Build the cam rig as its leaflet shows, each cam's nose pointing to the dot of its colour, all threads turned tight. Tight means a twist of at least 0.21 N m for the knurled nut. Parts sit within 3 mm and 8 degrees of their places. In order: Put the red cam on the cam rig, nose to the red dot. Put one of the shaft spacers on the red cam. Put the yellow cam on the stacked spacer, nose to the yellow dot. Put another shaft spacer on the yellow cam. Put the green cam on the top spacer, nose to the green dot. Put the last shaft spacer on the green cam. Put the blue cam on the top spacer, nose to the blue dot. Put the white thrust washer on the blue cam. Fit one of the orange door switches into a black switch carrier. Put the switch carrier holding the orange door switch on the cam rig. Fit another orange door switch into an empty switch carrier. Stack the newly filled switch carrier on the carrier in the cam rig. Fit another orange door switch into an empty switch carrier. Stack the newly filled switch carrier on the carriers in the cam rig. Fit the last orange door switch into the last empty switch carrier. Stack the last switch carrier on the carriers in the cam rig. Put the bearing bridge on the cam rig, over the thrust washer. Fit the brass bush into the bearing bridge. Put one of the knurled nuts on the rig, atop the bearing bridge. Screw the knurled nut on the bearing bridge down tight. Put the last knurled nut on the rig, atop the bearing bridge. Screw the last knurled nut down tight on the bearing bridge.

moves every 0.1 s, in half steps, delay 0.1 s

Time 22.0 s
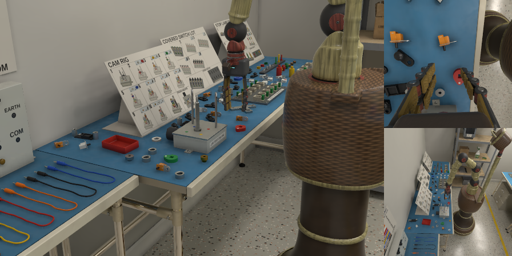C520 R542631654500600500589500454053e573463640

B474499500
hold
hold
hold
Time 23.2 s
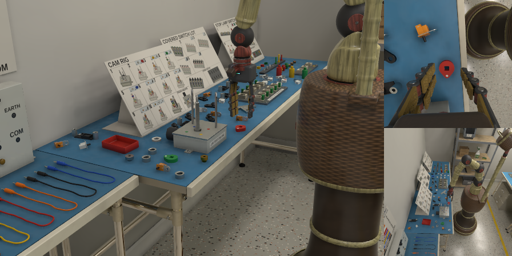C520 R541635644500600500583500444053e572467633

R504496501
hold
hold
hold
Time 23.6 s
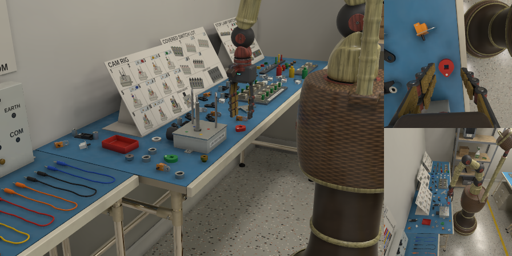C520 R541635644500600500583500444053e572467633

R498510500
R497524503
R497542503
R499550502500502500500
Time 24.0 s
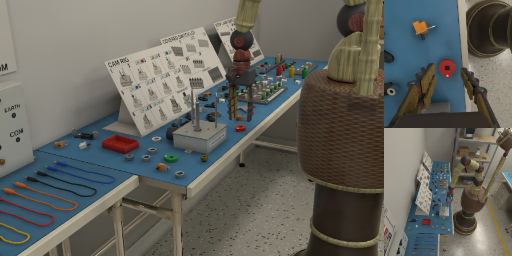C520 R540640644500600500583500444053e568471635

R502542501
R502524501
R502506500
hold
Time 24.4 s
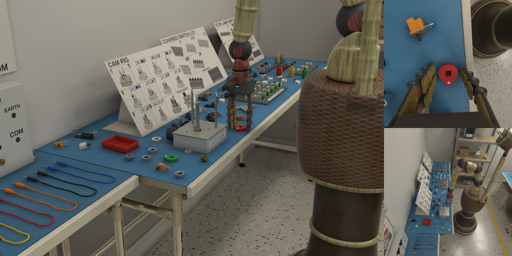C520 R540647644501600500582499443053e564476636

hold
R502498501
hold
hold
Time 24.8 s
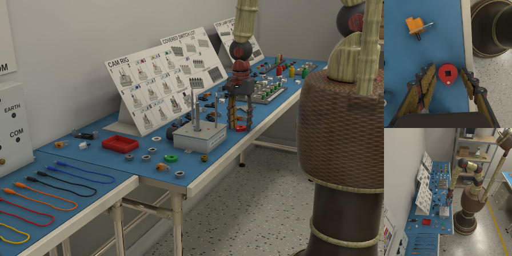C520 R540647644500600500582500443053e564476636

R502496501500500500477
hold
hold
hold
hold
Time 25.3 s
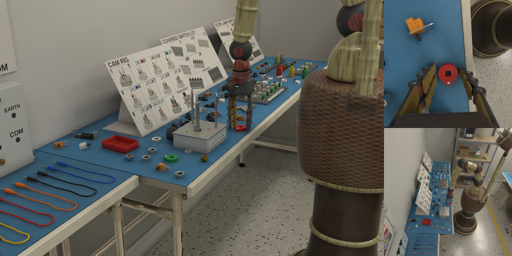C520 R540646644500600500582500443043e564476636

hold
hold
hold
R502492500
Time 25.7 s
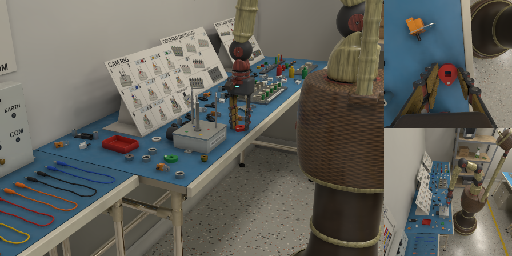C520 R540646644500600500582500443038e564476636

R502480500
R500456502
R502428501
R502408500500496500500
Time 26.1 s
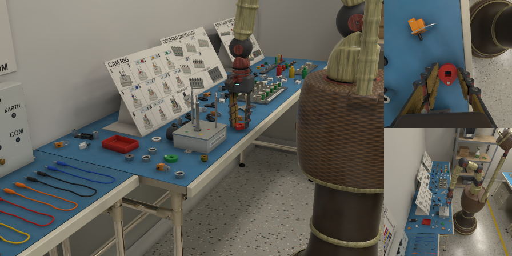C520 R540641644500600500582500443038e569470634

R499398496500492500500
R489394490498478499500
R474394480498454499500
R461394467500430498500
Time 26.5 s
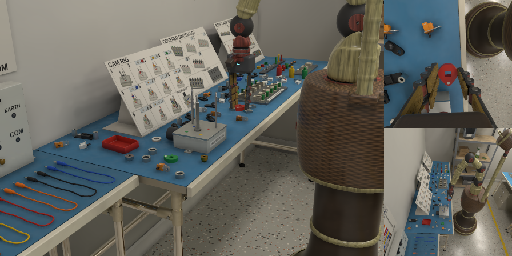C520 R539620643499600500588501453038e585456628

R450396457500414498500
R446406452498406499500
R444422452498402499500
R446446452498400500500
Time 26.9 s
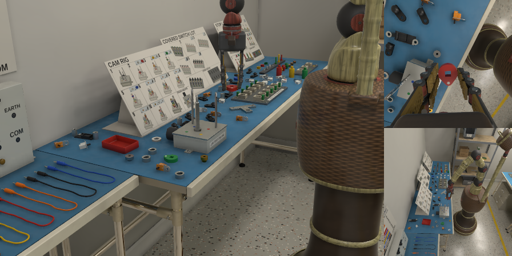C520 R528601634500600501599500511038e593450621

R444470452498400500500
R446492452498400500500
R444500452498402500500
R447504454498402500500
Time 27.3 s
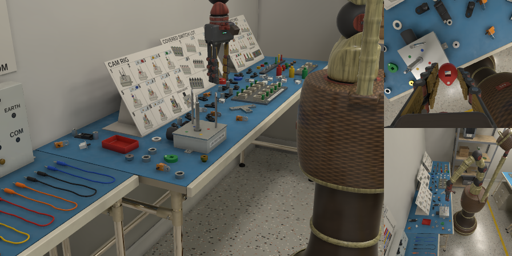C520 R517596624500600501568499573038e587451617

R447504454498402500500
R449506453498406500500
R451506455499410502500
R460506463499424502500
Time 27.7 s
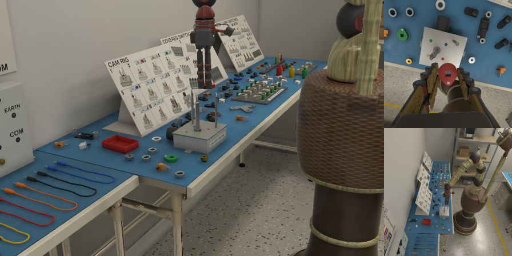C520 R505597614501600501507499600038e579455613

R473502476499446502500
R487500489498470500500
R497496497
hold
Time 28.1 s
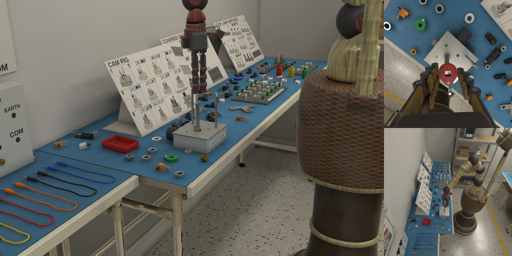C520 R499598610500600500473500596038e576457612

hold
hold
R502500500
R500504498
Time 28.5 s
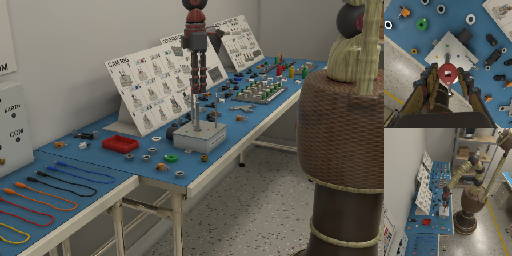C520 R500598610500600500474500596038e576457612

R501516498500502502500
R501528498
R504538499
R502542501
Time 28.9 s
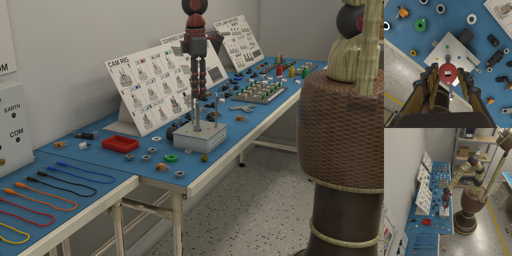C520 R499604609500600500475500597038e572459611

R502548501
R502556501
R502562501
R502566501
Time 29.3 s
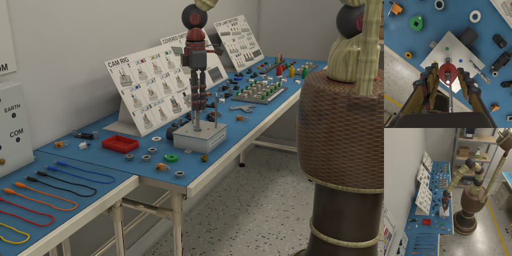C520 R499616609500600500475500597038e565465611

R502566500
R502562500
R500544502
R500524502
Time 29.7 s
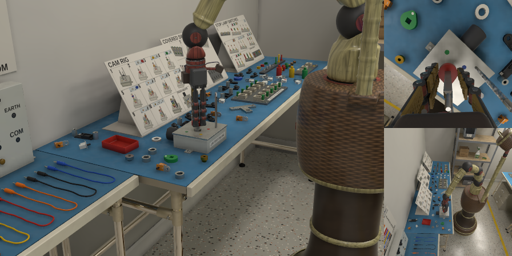C520 R499629609500600500475500597038e558473611

R502506501
R502500500
hold
hold
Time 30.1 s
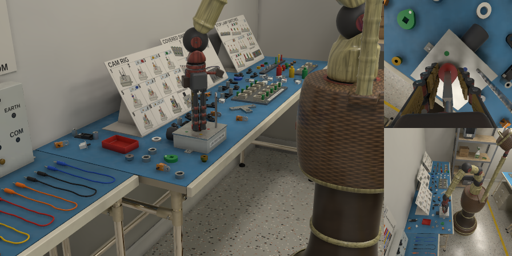C520 R499631609499600500475499597038e557474611

R502496501
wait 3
R502496501500500500510
R502496501500500500509
hold
hold
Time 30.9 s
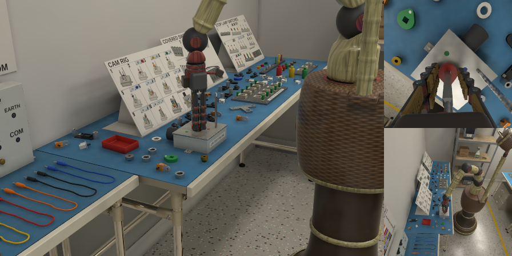C520 R499631609500600500474500597038e557474611

hold
hold
R502492500
R502480500
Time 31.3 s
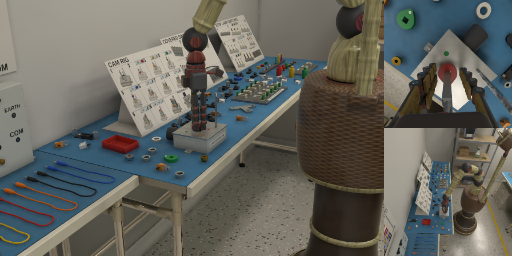C520 R499630609500600500474500597048e557473611

R502456500
R502424501
R502398500
R502386500
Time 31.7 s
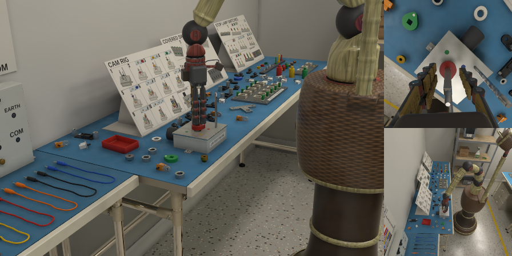C520 R499620609499600500474499597048e565466611

R499394490
R493416465500504498500
R485448434500506498500
R474486399501510498500
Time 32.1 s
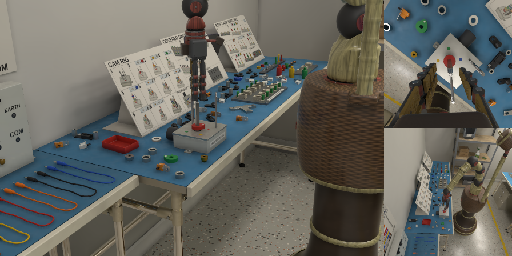C520 R498601604499600500476500597048e574459608

R471522379500512498500
R472560375500512500500
R473582379498510500500
R476596382498510500500
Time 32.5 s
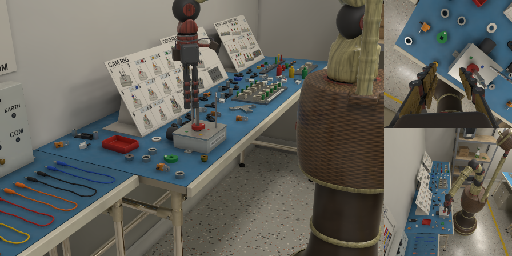C520 R492608580500600501484499599048e564468596

R475598387499510502500
R478598390499510502500
R481584402497510503500
R486560429
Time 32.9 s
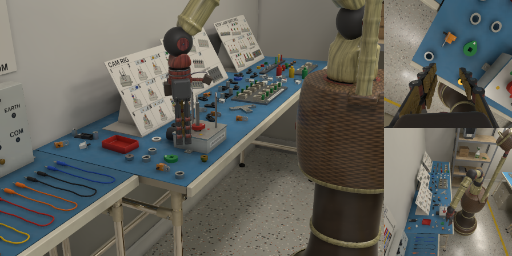C520 R486628557501600502491498600048e552484581

R492534461497504503500
R498512486
hold
hold
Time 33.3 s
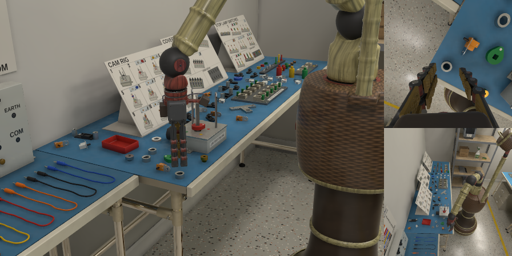C520 R484635549500600501493499600048e550488578

hold
R501510498
R501524498
R501542498
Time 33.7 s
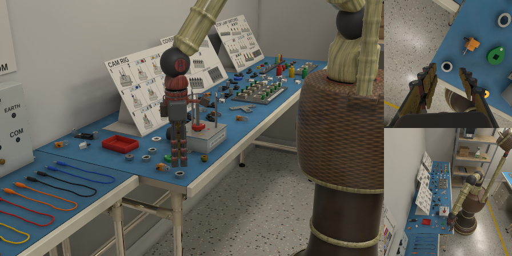C520 R484636549500600500493500600048e549490577

R501550498
R504540499
R502520501
R502504501
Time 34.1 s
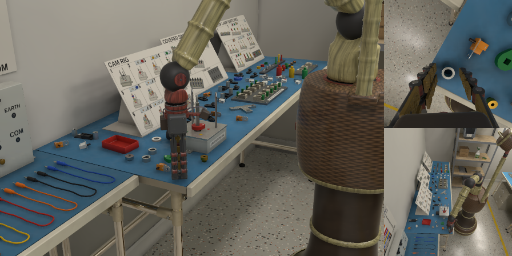C520 R484646548500600500493500600048e546496575

hold
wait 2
R502496501500500500470
hold
hold
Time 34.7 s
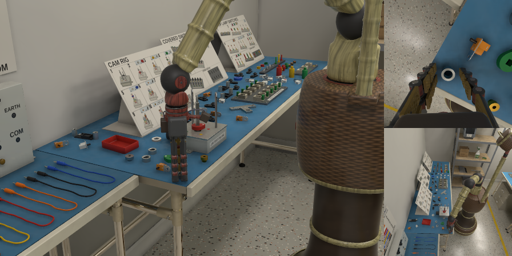C520 R484646548500600500493500600048e546496576

hold
hold
hold
hold
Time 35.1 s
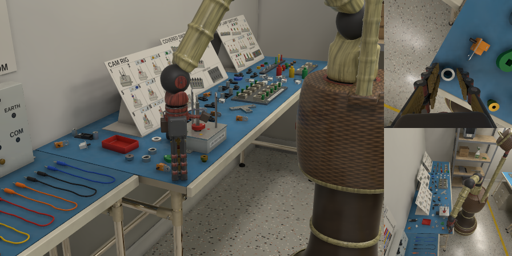C520 R484646548500600500493500600028e546496576

hold
hold
hold
R502490501
